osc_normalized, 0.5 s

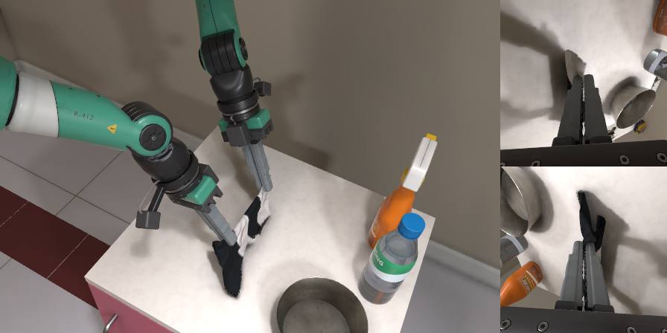R 199 -64 819, 46 15 -87, -88 14 -44, 2. L 199 67 818, 47 -15 -87, 88 14 45, 2. Base. Camera 392 -428 1451, -27 61 -74, 88 48 7

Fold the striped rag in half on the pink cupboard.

[-0.245, 0.001, -0.254, -0.001, -0.137, 0.002, 0.95, -0.242, 0.002, -0.256, -0.002, -0.127, -0.003, 0.94, 0.000, 0.000, 0.000]
